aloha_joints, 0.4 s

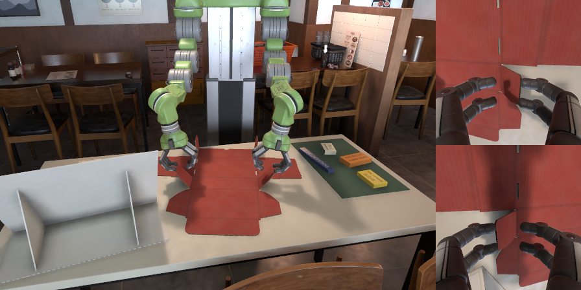R joints 2 40 22 36 150 121 49, 665 -169 55, 1 20 -98, 1 98 20, 35, tips 18 -26 129, 18 26 131, -18 26 131, -18 -25 129. L joints -1 39 32 22 154 114 53, 667 138 56, 1 -20 -98, 1 98 -20, 35, tips 18 25 129, 18 -26 131, -18 -26 131, -18 25 129. Torso joints 688. Base. Camera 1633 6 622, -90 -4 -44, -4 100 -1
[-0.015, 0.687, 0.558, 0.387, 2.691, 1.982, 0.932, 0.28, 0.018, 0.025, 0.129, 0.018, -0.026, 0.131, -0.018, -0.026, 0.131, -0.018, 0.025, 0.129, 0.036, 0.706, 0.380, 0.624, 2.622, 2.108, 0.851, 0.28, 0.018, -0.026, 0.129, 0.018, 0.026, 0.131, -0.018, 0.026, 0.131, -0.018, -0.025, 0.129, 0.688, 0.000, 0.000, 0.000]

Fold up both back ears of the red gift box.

[-0.076, 0.708, 0.552, 0.392, 2.687, 2.003, 0.988, 0.25, 0.018, 0.021, 0.130, 0.018, -0.026, 0.131, -0.018, -0.027, 0.131, -0.018, 0.023, 0.130, -0.027, 0.711, 0.391, 0.634, 2.613, 2.137, 0.903, 0.24, 0.018, -0.021, 0.130, 0.018, 0.026, 0.131, -0.018, 0.026, 0.131, -0.018, -0.024, 0.131, 0.687, 0.000, 0.000, 0.000]
